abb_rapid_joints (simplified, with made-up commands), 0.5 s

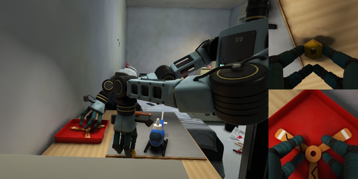R joints 54 9 -31 35 51 -55 50, 700 -147 793, 43 38 -82, 66 -75 0, 30, tips 19 -25 131, 19 22 131, -19 24 131, -19 -24 131. L joints 63 24 -76 79 -115 87 125, 514 99 810, 0 0 -100, 31 95 0, 26, tips 18 21 131, 19 -21 131, -19 -6 126, -19 6 126. Torso joints 686. Base. Camera 516 612 1114, -5 -98 -18, -100 5 3
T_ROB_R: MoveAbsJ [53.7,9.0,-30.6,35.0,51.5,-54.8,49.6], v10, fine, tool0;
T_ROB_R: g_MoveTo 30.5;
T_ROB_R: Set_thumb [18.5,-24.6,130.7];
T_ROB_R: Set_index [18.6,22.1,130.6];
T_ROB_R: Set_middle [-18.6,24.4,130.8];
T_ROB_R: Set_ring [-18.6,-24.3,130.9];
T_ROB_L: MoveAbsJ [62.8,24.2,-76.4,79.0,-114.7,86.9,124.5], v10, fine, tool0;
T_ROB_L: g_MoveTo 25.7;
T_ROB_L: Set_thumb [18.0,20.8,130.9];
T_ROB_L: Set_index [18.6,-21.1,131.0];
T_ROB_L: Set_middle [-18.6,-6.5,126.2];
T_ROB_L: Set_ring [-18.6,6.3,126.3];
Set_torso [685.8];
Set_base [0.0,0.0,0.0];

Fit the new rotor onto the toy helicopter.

T_ROB_R: MoveAbsJ [34.9,25.4,-27.9,78.6,41.6,-66.2,80.8], v400, fine, tool0;
T_ROB_R: g_MoveTo 37.7;
T_ROB_R: Set_thumb [18.5,-27.2,130.7];
T_ROB_R: Set_index [18.6,27.2,131.2];
T_ROB_R: Set_middle [-18.6,27.9,130.8];
T_ROB_R: Set_ring [-18.6,-27.5,130.8];
T_ROB_L: MoveAbsJ [62.8,24.3,-76.4,79.0,-114.7,86.8,124.6], v10, fine, tool0;
T_ROB_L: g_MoveTo 10.8;
T_ROB_L: Set_thumb [18.0,7.7,126.9];
T_ROB_L: Set_index [19.6,0.8,122.1];
T_ROB_L: Set_middle [-18.6,-1.9,124.2];
T_ROB_L: Set_ring [-18.6,1.6,123.9];
Set_base [0.0,-0.1,0.0];
